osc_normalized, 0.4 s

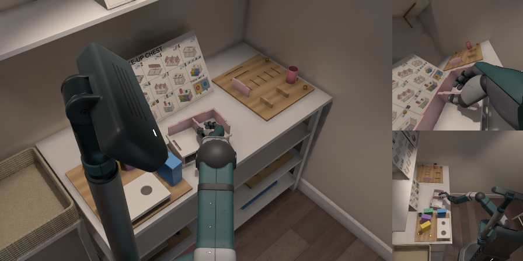R 391 686 918, -18 91 -38, 98 16 -10, 21, tips 16 30 124, 21 64 125, 4 67 125. Base. Camera -90 -218 1980, 31 62 -73, 90 -44 0

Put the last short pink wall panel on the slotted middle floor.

[0.347, -0.145, 0.223, -0.093, -0.014, -0.100, 0.55, 0.000, 0.001, -0.003, -0.004, 0.003, -0.003, 0.000, -0.005, -0.005, 0.000, 0.000, 0.000]
